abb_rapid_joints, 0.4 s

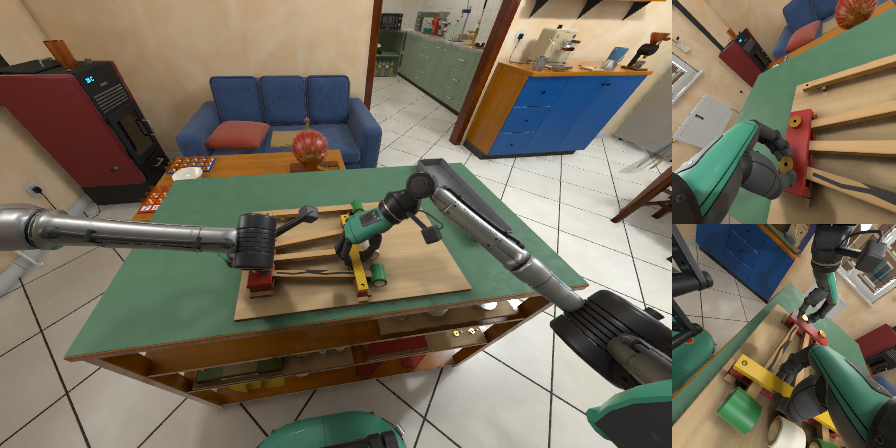R joints 42 42 -36 103 85 -80 -52, 453 -114 53, 0 5 -100, -1 100 5, 18, tips 15 32 123, 23 64 125, 7 64 125, -10 43 56, -22 42 51. L joints 103 36 -112 122 51 -93 126, 451 108 67, 4 0 -100, -82 -57 -3, 18, tips 15 -29 124, 24 -61 125, 6 -64 125, -10 -42 56, -22 -42 51. Torso joints 232. Base. Head -8 37. Camera 146 -12 485, 70 -11 -71, -14 -99 2
T_ROB_R: MoveAbsJ [42.2,41.7,-36.2,103.1,85.0,-80.4,-51.6], vmax, fine, tool0;
T_ROB_R: g_MoveTo 17.5;
T_ROB_R: Set_thumb [14.9,31.5,123.4];
T_ROB_R: Set_index [23.4,64.0,125.2];
T_ROB_R: Set_middle [6.6,64.1,124.8];
T_ROB_R: Set_ring [-9.9,43.1,55.7];
T_ROB_R: Set_little [-21.9,42.0,50.8];
T_ROB_L: MoveAbsJ [103.3,35.9,-111.5,122.4,50.6,-93.3,126.1], vmax, fine, tool0;
T_ROB_L: g_MoveTo 18.3;
T_ROB_L: Set_thumb [15.3,-29.4,124.0];
T_ROB_L: Set_index [24.1,-61.4,124.9];
T_ROB_L: Set_middle [6.3,-64.0,125.0];
T_ROB_L: Set_ring [-10.0,-42.1,56.2];
T_ROB_L: Set_little [-22.0,-42.1,50.8];
Set_torso [231.7];
Set_base [0.0,0.0,0.0];
Set_head [-8.1,37.0];

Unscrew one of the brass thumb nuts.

T_ROB_R: MoveAbsJ [42.2,41.7,-36.2,103.2,85.1,-80.4,-51.6], vmax, fine, tool0;
T_ROB_R: g_MoveTo 3.0;
T_ROB_R: Set_thumb [16.5,42.7,120.0];
T_ROB_R: Set_index [22.9,58.2,124.1];
T_ROB_R: Set_middle [6.3,58.4,122.5];
T_ROB_R: Set_ring [-10.0,43.4,55.6];
T_ROB_R: Set_little [-21.4,41.6,51.1];
T_ROB_L: MoveAbsJ [106.3,19.2,-113.6,99.3,83.8,-105.7,163.4], vmax, fine, tool0;
T_ROB_L: g_MoveTo 3.7;
T_ROB_L: Set_thumb [17.3,-44.0,119.8];
T_ROB_L: Set_index [22.1,-55.2,122.5];
T_ROB_L: Set_middle [6.1,-56.7,122.4];
T_ROB_L: Set_ring [-10.5,-41.6,56.9];
T_ROB_L: Set_little [-21.7,-42.1,50.7];
Set_base [0.1,0.0,0.0];
